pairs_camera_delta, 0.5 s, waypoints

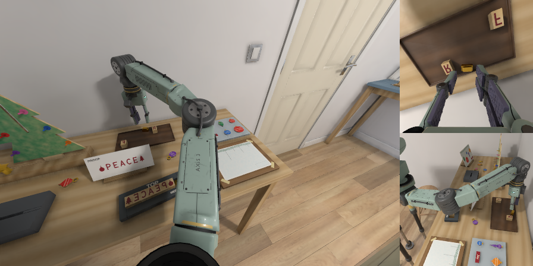R -285 -69 660, -4 74 67, -100 -3 -2, 38. Base. Camera 445, 0 -78 -63

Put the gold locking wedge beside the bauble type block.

position x=-5 y=+16 z=+23 rotation rx=-3.5 ry=-0.3 rz=-2.8 | base forward=+0 left=+0 turn_left=+0.0
